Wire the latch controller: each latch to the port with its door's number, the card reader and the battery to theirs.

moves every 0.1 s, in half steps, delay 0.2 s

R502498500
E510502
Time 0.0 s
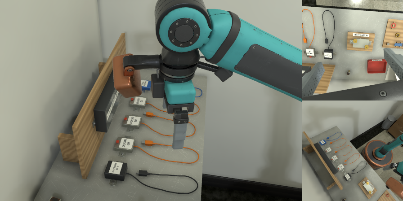C540 R513613363500600500513500401110

E536507
E569513
E597519
E607521
E594518
E564512
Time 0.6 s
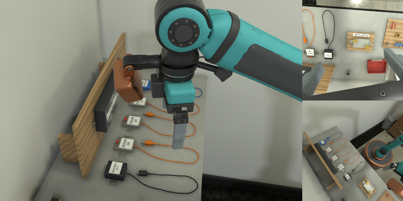C540 R513614364500600500513500401110

hold
hold
hold
hold
hold
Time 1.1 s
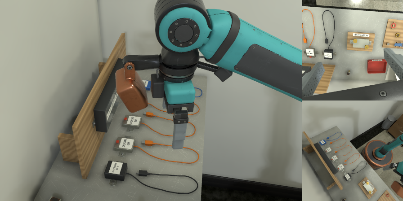C540 R513614363500600500513500401110

hold
R502514529501502506460
R501532559501506510460
R500550593500510516460
R499556609500510518460
R496562616502510520460
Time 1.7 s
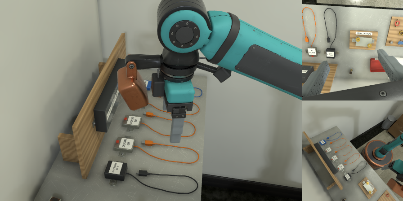C540 R512617369497600500511501401078

R496562618502510520460
R496564618503512520479
R497564618503512520500
R498564618503512520500
R498562618504512522500
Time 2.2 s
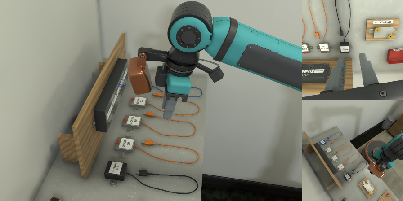C540 R511630394483599501503502400026

R496562618504512522500
R496562618504512522500
R496562618505510520500
R496562618503510520500
R496562619503510520500
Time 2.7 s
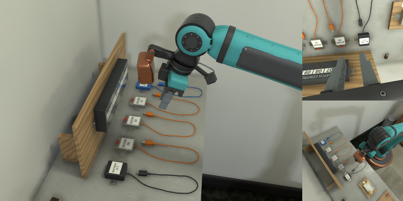C540 R510644419469595505494503400026

R498562619502512520500
R498562619502512522500
R498564617503512522500
R498566615503512522500
R497570612503512520500
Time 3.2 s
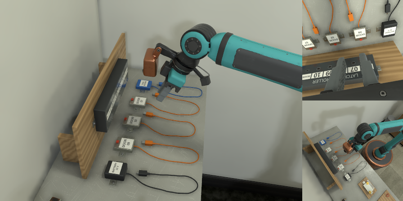C540 R509658444456589508486502401026

R496576608503512520500
R495582603504512520500
R497592593504512520500
R500598582503512520500
R499608564
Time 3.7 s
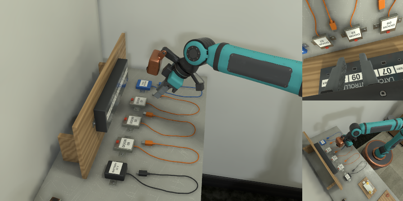C540 R508675468444582514477501403026

R502612545503506510500
R503600524
R503580510
R502548501500500500500
hold
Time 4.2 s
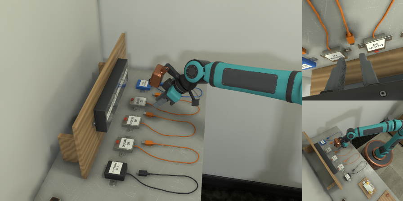C540 R507698479438577518472500404026

R501502498
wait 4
R503494497
hold
hold
hold
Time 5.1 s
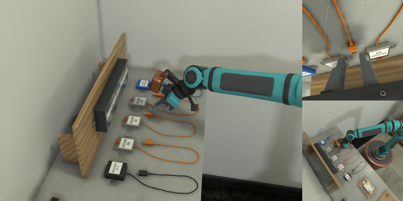C540 R507702479439577518472500404026

hold
R488514503
R477532507
R467544510
R471540508
R479528506
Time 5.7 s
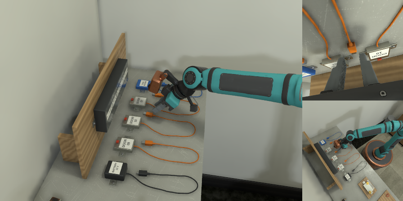C540 R506704480439577518472500404026

R487516504
hold
hold
hold
hold
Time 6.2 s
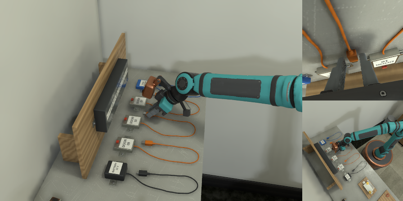C540 R501711481439577518472500404026

R502498499500502500474
hold
hold
hold
R501482498500498500500
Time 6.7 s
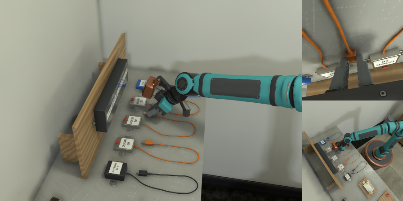C540 R501711481439577518471500404016

R501454498500496500500
R497418503500494500500
R488388510500490500500
R472376520500486500500
R456376530500484500500
R442398533500486502500
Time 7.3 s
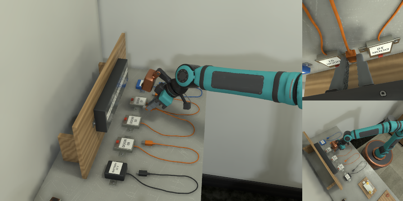C540 R500700482439577516474500403016

R434430527500490502500
R444464517
R467484506
R488494502
hold
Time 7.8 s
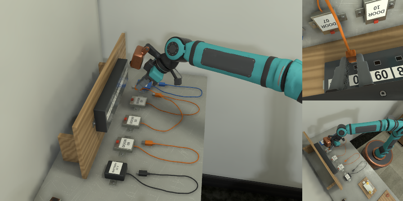C540 R488681488437577511483500401016

hold
hold
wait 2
R490496500
R478498502
R472498503
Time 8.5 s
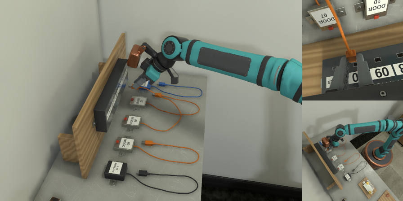C540 R487681488437577511483500401016

R474500502
R478496502
R480494499
R480496501
R480498501
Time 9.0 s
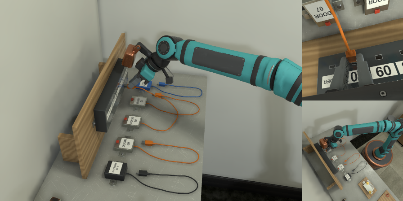C540 R482681489437577511483500401016

R478498504
R480498503
hold
hold
hold
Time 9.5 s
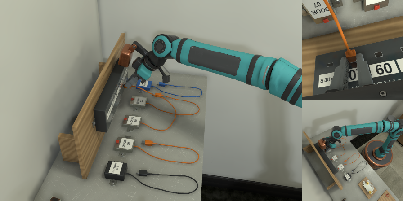C540 R479681489439578510483500401016

hold
hold
R498500498
R504500497
R506498497
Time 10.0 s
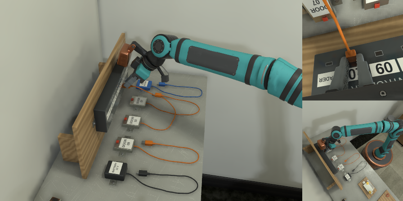C540 R478681489438578510483500401016

hold
hold
R504498497500500500510
hold
hold
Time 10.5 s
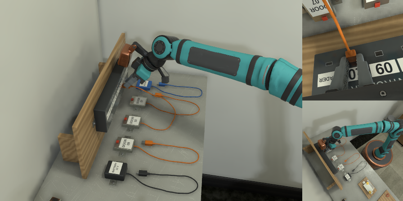C540 R478681489437577511483500401016

hold
R508494499
R523486494
R546474486
R569468464500498500500
R581470439
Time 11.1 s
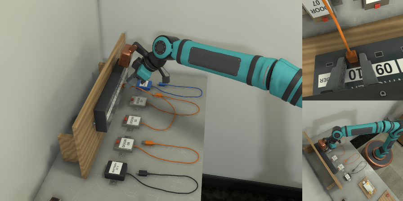C540 R479681489437577511483500401026

R578482413500496500500
R568496397500496498500
R557508387500496498500
R551516385500496498500
R547520382500494500500
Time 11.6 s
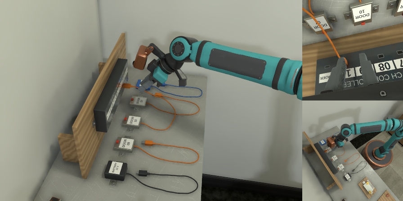C540 R494677477437577510485500401026

R545524382500494500500
R543538389500494498500
R540554398
R531578420500496498500
R522592443500496500500
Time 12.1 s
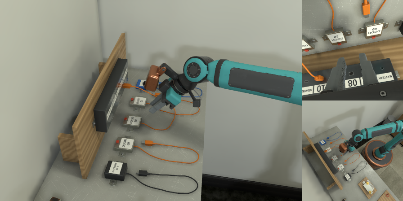C540 R504682452437577508488500401026

R513588468
R507574485
R504544496
hold
hold
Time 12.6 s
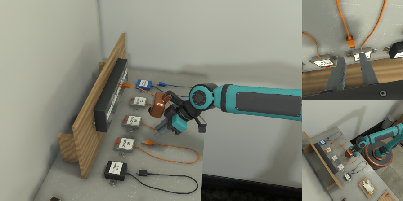C540 R508699441437577507490501400026

hold
R488514501498498500500
R472532505
R464544505
R466538505
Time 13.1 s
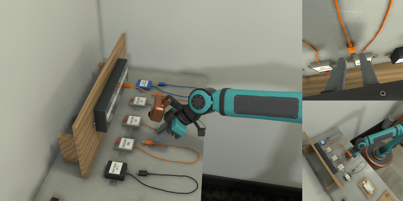C540 R507703441437577506491500400026

R478526502
R486516499
hold
R498502498
hold
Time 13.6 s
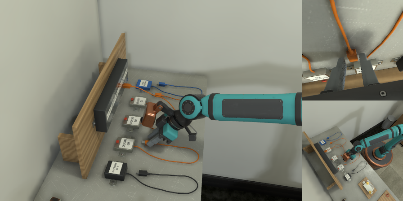C540 R501711442437578505491499400026

hold
R502498498500500500474
hold
hold
hold
R502484498
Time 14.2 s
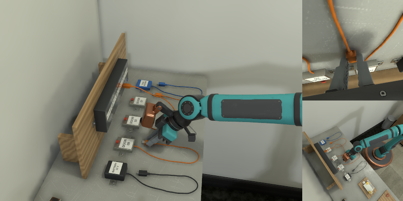C540 R501711442437578505491499400016

R502458498
R502422500
R502392500500502500500
R501374506500504500500
R499368514500506500500
R494378537502506500500
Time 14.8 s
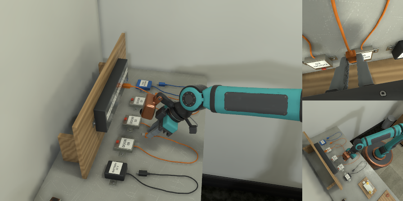C540 R501698442437578505491499400016

R487398566502506500500
R479430597502506500500
R474462616500506500500
R466492622500506502500
R456510617
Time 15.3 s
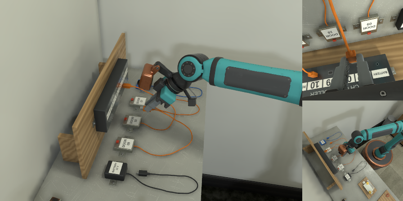C540 R498677454438578508487500401016

R447522595502504502500
R443526564
R454522532
R473512510
hold
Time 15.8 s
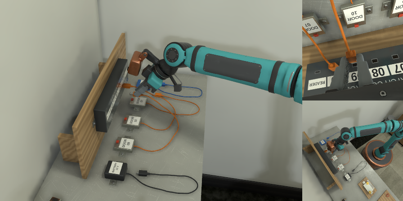C540 R487680475438578510484500401016

hold
hold
R490496500
R476496502498500500500
R468496503
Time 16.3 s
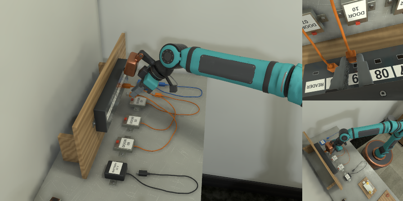C540 R485681476438578511484500401016

R470498505
R476496502
R480496501
R482494501
R480496503
